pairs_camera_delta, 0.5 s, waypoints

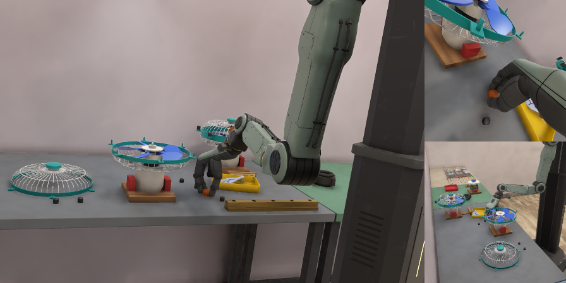R -16 155 1488, -12 97 19, -70 -22 68, 23, tips 19 35 149, 31 75 150, 8 77 150, -14 49 80. Base. Camera 466, 12 -97 -20

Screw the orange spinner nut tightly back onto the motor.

position x=+3 y=-41 z=-8 grip=-17 thumb thumb_x=+2 thumb_y=+18 thumb_z=-5 index index_x=-1 index_y=-8 index_z=-2 middle middle_x=-1 middle_y=-9 middle_z=-3 ring ring_x=+0 ring_y=+0 ring_z=-6 | base forward=+0 left=+0 turn_left=+0.0
